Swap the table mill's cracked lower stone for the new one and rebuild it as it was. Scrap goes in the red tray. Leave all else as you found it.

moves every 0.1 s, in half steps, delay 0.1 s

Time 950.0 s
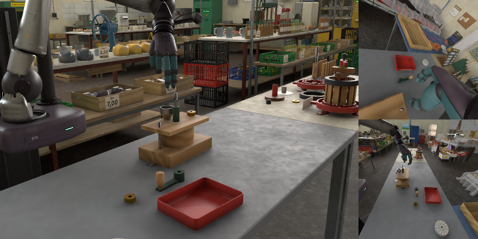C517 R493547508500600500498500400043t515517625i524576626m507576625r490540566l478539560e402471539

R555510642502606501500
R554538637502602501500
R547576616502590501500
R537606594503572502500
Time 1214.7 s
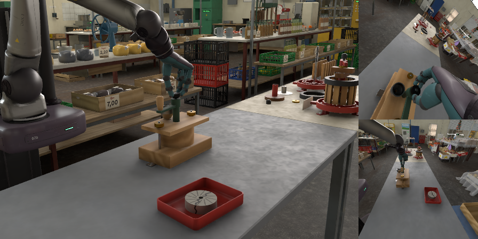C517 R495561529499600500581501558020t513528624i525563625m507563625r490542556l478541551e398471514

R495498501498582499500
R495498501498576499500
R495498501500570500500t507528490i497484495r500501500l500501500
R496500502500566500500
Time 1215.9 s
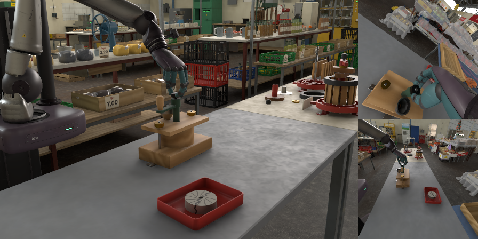C517 R495561528500600501565501424020t515528624i524564626m507563625r490543556l478542551e394469534

R499498502497644501500
R499498502497646501500
R499498502499646502500
R499498502499646502500
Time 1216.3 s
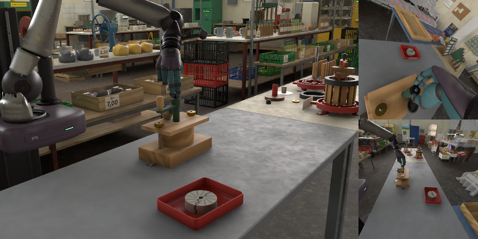C517 R495561529501600500483501401020t515528624i524564626m507563625r490543556l478542551e412476544

R499498502499644502500
R497498501499624502500
R497498501501596503500
R497498501502558501500
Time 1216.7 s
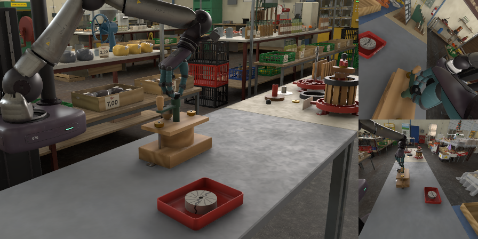C517 R495562529501600499416500445020t515528624i524564626m507563625r490543556l478542551e429487547

hold
R497498501500508500500
hold
hold
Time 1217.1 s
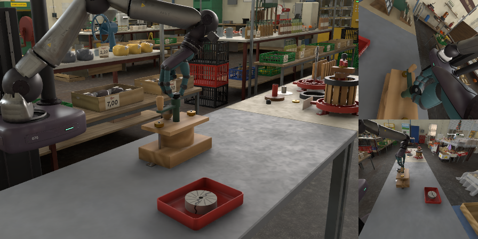C517 R495562529500600500408500461020t515528624i524564626m507563625r490543556l478542551e433490546

Rt505522492i498486495m499490496
R498496499500494500500t502509498i499494499m500496499
R498496499500474500500t500499500i500501500m500501500
R498498499500448500500t500497500i500503500m500503500
R498498499500412500500t500496500i500504500m500505500
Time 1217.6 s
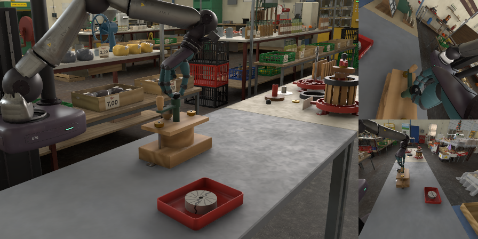C517 R495561529500600500412500453024t515527624i524566626m507565626r490543556l478542551e433490546

R497498498500382500500t500491500i499509499m500509500r500500503l500500502
R496496500500362500500t500494500i499507499m500509499r500499504l501498505
R495496501500356500500t500497500i500504499m500505499r500496505l501497504
R496498502498354499500m500501500r500498505l501498504
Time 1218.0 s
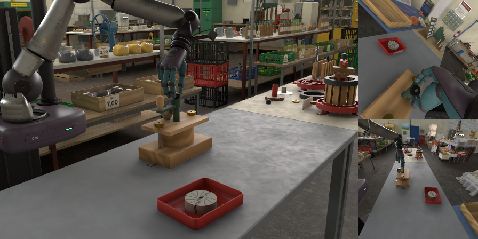C517 R495561528500600501463501407040t515519624i523574625m506574625r490542559l478540554e421482547

R497500501498354499500t500501500i500499500r500501504l500500503
R497500501499354497500r500501503
R497498501501358498500m500499500r500500502l500500502
R496498502501374498500
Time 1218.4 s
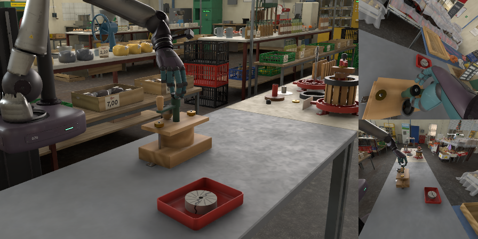C517 R495562529500600501549501413038t515520624i524573625m506574625r490541564l478540558e402472539

R496498500499396497500r500499501
R496498500499410497500l501500501
R497498501501418498500r500500501
R498498499501426498500
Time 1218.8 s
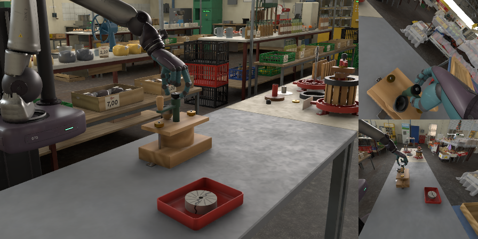C517 R494562529499600500592501461038t515520624i524573625m506573625r490540566l479539559e391468532

R499496497501432498500e495500465
R498498496501434498500
R498498496500432500500
R499498497500428500500
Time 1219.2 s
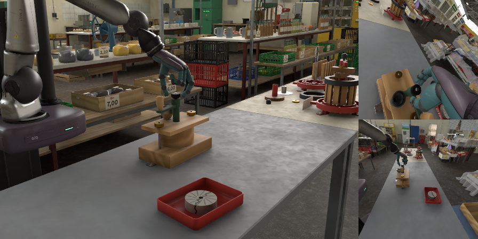C517 R494562529499600500600501502038t515520624i524573625m506573625r490540566l479539560e389468526

R500498500501424498500
R500498500501422498500
R498496499501410498500
R497498501501388498500
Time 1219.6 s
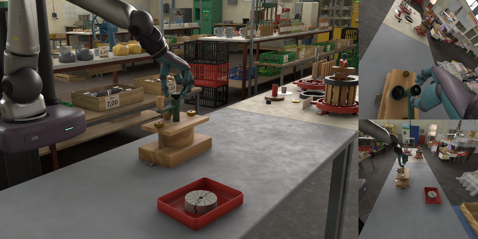C517 R495562529499600500589501546038t515520624i524573625m506573625r490540566l479539560e393469519

R497498501501368498500
R498498499503358499500e602556419
R498500496502354501500
R497502498500354500500
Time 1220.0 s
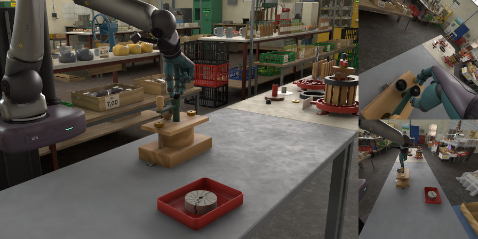C517 R495561529500600500530500595038t515520624i524573625m506573625r490540566l479539560e406475505

R497502498500354500500
R496500500500354500500
R497500498499366502500
R497502498497390501500
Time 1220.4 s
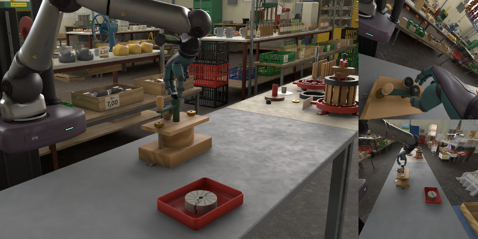C517 R495561529501600501454500589038t515520624i524573625m506573625r490540566l479539560e425489498

R498500499496424502500
R497500501497458501500
hold
hold
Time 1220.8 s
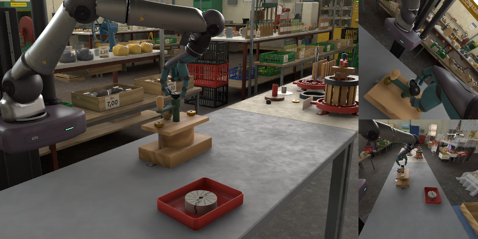C517 R495561529500600501415500553038t515520624i524573625m506573625r490540566l479539560e435496501

hold
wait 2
Rt500504500i500496500m500495500
hold
Rt500504500i500495500m500495500
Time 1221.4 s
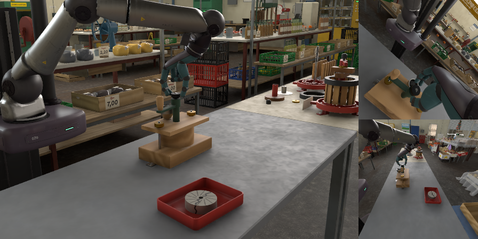C517 R495562529500600500414500551034t516522624i524571625m506571625r490540566l479539560e435496501

Rt499504500i500496500m500495500
Rt499504500i500496500m500495500
Rt500499500i500495500m500495500
Ri500495500m500495500
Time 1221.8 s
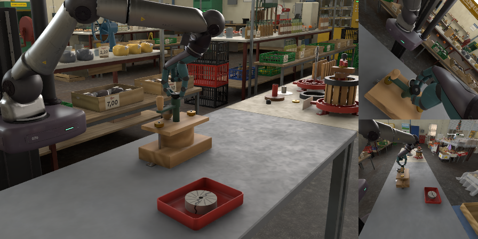C517 R495562529500600500414500551025t515525625i524566625m506565625r490540566l479539560e435496501

Rt500501500i500501500m500499500
Rt501512498i499496499m500496498r500500499l500500499
Rt502522494i499491497m499491496r500500497l500500497
Rt503529490i498486495m499486493
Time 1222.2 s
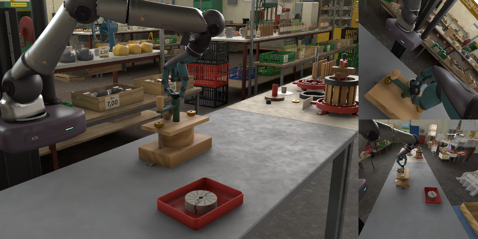C517 R495562529500600500414500551023t515526624i523564625m507564625r490540566l479539559e435496501

Rr500500497l501500497
R496498500500510500500i498486495m499486494r500500497
R496498500500534500500t503527490l501501498
R496498500500566500500r500500497l500500498
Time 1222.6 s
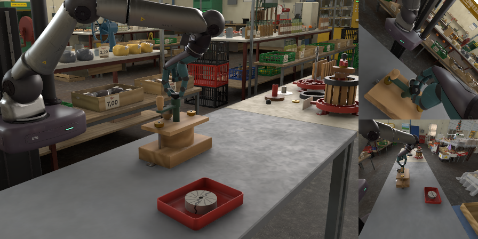C517 R495562529500600500416500554020t515527624i524563625m505562625r490540562l479539556e435496501

R496498500500602500500t503528490l500500498e438454484
R496498500500628500500r500501497l500500498
R496498500500642500500
R497498501500646500500r500501498l500501498
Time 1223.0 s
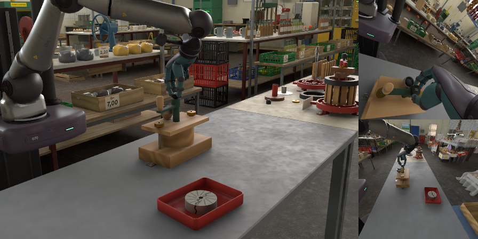C517 R495562529500600499463501593020t514527624i524563625m505562625r490541558l479540553e426489499

R497498501501648498500
R496498500501648498500
R496498500501648498500t505528490r499501499l500501499
R496498500501636498500
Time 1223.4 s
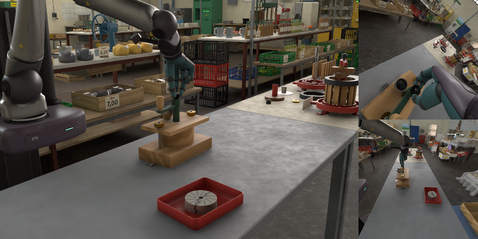C517 R495562529499600499550501587020t513527624i524563625m505562625r490541557l478541552e406476505

R496498500501614498500
R496498500501594498500r500501499
R496498500500584500500
R495498501498578499500
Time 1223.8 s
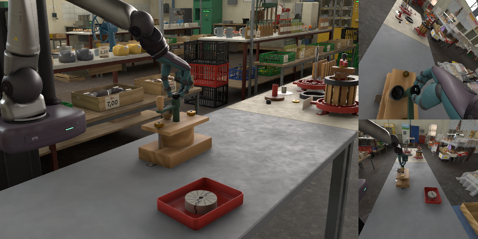C517 R495562529499600500593501536020t514528624i524563625m505562625r490542556l478542551e393469518

R495498501498572499500
R495498501498568499500
R496498502500566500500
R496498502500568500500
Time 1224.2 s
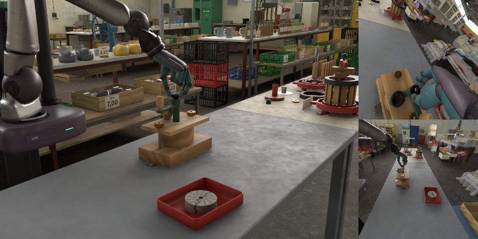C517 R495562528499600500600501497020t514528624i524564625m505562625r490543556l478542551e389468526

R496498502498576499500
R496498502498582499500
R496498502498588499500
R497498501498604499500
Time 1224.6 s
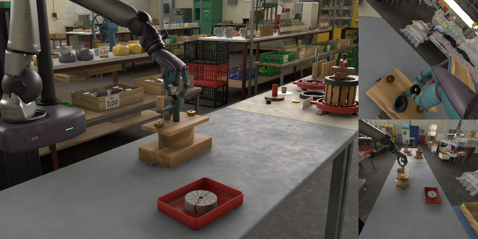C517 R495562528499600501586501448020t514528624i524564625m505562625r490543556l478542551e391468530

R497498501497624501500
R497498501497640501500
R497498501497646501500
R497498501497646501500
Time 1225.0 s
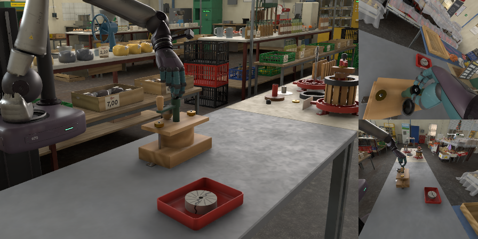C517 R495562528500600501527501404020t515528624i524563625m505562625r490543556l478542551e403472537

R497498501499646502500
R497498501499646502500
R497498501499644502500i497485495m501487495
R497498501499624502500
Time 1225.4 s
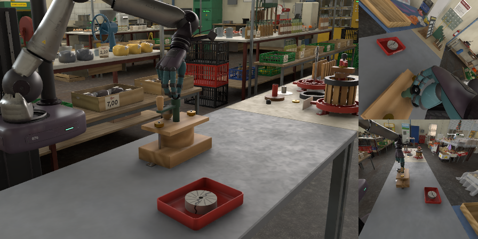C517 R495562529501600500442501418020t515528624i524564625m505562625r490543556l478542551e422482544

R497498501499596502500
R498498499500558500500
R498498499500528500500
hold
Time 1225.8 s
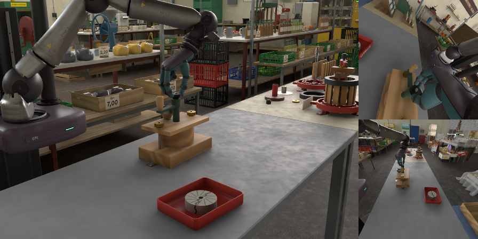C517 R495562529500600499409500459020t515528624i523564625m507563625r490543556l478542551e433490543

hold
hold
Rt503516496i499492498m499493497
R498496499500494500500t500501500i500499500m500499500
R498496499500474500500t500498500i500502500m500502500
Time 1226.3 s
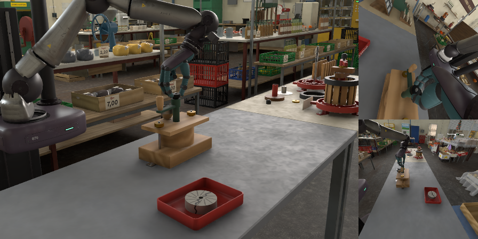C517 R495562529500600499408500461021t515527624i523564625m506563626r490543556l478542551e433490543

R497498501500448500500t500497500i500504500m501504500
R497498501501410498500t500492499i500509499m500511499r500499502l500499501
R496498500500382500500t500494500i500509500m500511499r500499504l500499504
R496496500500362500500t500497500i500505500m499507499l500499503
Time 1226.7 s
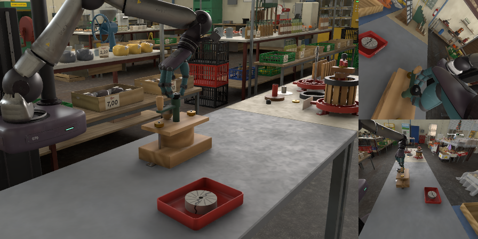C517 R495562529501600500428501431035t514521624i523571625m507571625r490542557l478541552e429487544

R497498501500356500500m500501500r500499506l501499505
R497498501498354499500i500499500m500498500
R496498502498354499500r500500503l500500503
R496498502498354499500r500500502l500500502
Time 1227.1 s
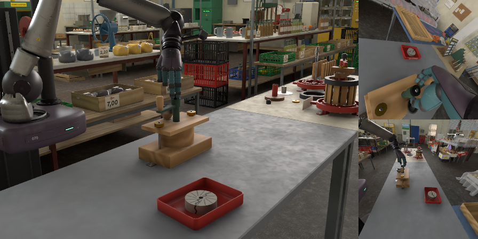C517 R495562528500600501496501400039t514520624i523574625m507574625r490541563l478540557e412476542

R496498502500356500500r500500502l501499502
R496498502501374498500l501500501
R497498501499396497500l501500501
R497498501501410498500
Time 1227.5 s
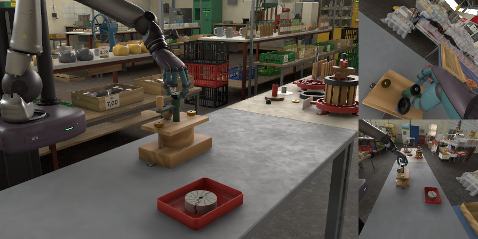C517 R495562529499600501578501438038t514520624i523573625m507573625r490541565l479539559e395469533

R498498499501418498500r500499501
R498496496501426498500
R498496496501432498500
R499498497501434498500
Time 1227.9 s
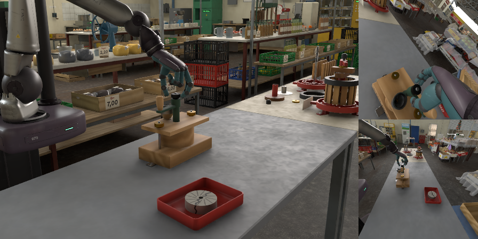C517 R494562529499600500598501482038t514520624i523573625m507573625r490540566l479539560e389468528

R499498497501432498500
R498498499501428498500
R498496499501424498500
R499498502501422498500
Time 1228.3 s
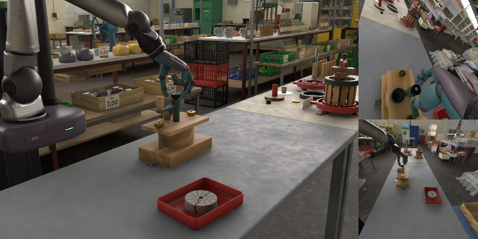C517 R494562529499600500597501524038t514520624i523573625m507573625r490540566l479539560e390468523

R500498500501410498500
R497500501501388498500
R498498499501368498500
R498498499501358498500
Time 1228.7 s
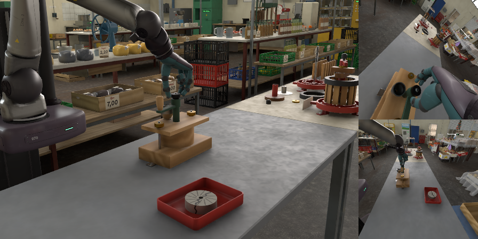C517 R495562529499600500575501566038t514520624i523573625m507573625r490540566l479539560e398471513

R497498498500356500500
R495500497500354500500
R495502497499354502500
R497502498499354502500
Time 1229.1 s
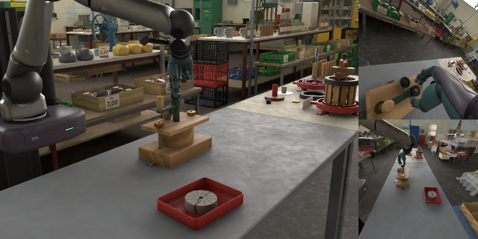C517 R495561529501600500486500599038t514520624i523573625m507573625r490540566l479539560e415482500

R498502499499366502500
R498500499499390502500
R498500499497422501500
R496500500497458501500
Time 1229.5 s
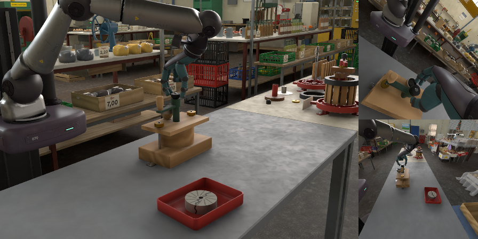C517 R495562529500600501421500562038t514520624i523573625m507573625r490540566l479539560e432494499

hold
R497500501497496501500
R498498499
hold
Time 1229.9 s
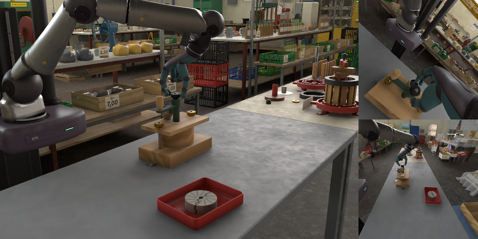C517 R495562529500600500414500551038t514520624i523573625m507573625r490540566l479539560e435496501

Rt501505500i500496500m500496500
hold
Ri500496500m500496500
Rt500504500i500496500m500496500
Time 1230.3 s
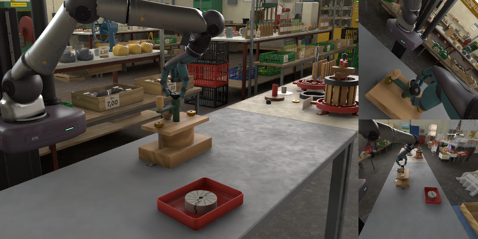C517 R495562529500600499414500551031t515524624i523570625m507570625r490540566l479539560e435496501

Rt500504500i500496500m500496500
Rt500499500i500496500m500496500
Ri500496500m500496500
Ri500496500m500496500
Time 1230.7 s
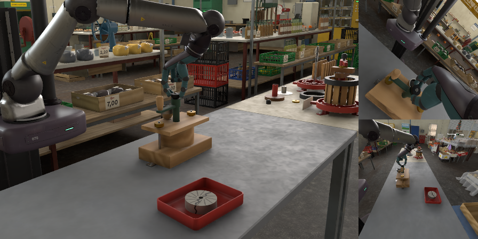C517 R495562529500600499414500551026t515525624i524565625m506566625r490540566l479539560e435496501

Ri500498500m500501500
Rt500511498i499496499m500497499r500500499l500500499
Rt501521494i499492497m499492496r500500497l500500497
Rt502522494i499490497m499490496
R497500501500512500500t501518495i499491497r500500497l501500497
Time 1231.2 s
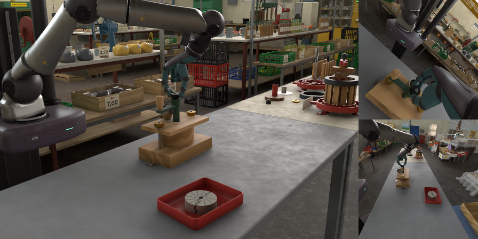C517 R495562529500600499414500551022t515527624i523563625m506564625r490540565l479539558e435496501

R497498501500534500500t501518495i498490497r500500497
R497498501500566500500r500500497l501501498
R497498501501602498500r500500497l500500498
R497498501501628498500
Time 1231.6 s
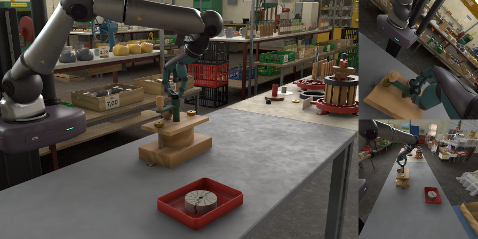C517 R495562529500600499425500566021t515527624i523563625m506564625r490540561l479540555e433494500

R497498501501640498500r500501497l500500498
R499498502500644500500
R499498502500646500500i499491497l500501498
R500498500501646498500t503520494m500490497r500501499
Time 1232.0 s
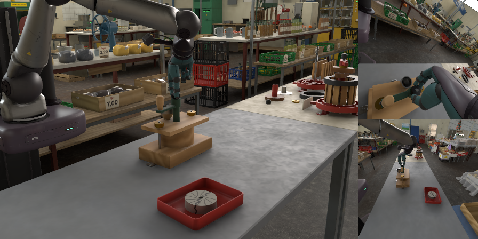C517 R495562529499600499496501600021t514527624i523562625m506564625r490540558l479540553e416483499

R498500499501646498500t503524493i499490497m500489496l500501499
R498500499499636497500t504526491i498489496m500488495r499501499l500501499
R498498499499614497500t504527490i498488495m499487494r499501499
R497498498499592497500
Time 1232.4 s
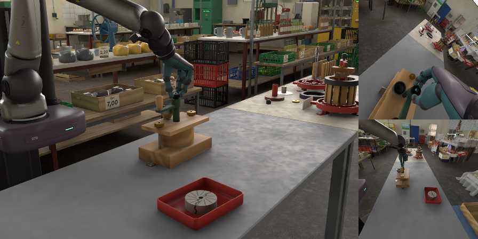C517 R495562529498600500575501566020t514527624i524562625m507564625r490541557l478541551e398471512

R497500498498582499500i498488496r500502499
R498500499500576500500
R498498499500570500500
R497498501500568500500
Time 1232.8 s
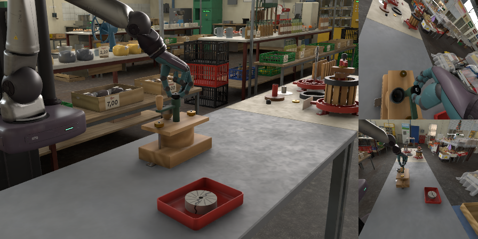C517 R495562529499600500598501518020t515528624i524563625m506564625r490543556l478542551e391468522

R497500501500566500500
R497500501500570500500
R498500499500576500500
R498498499498582499500t503525491i497486495
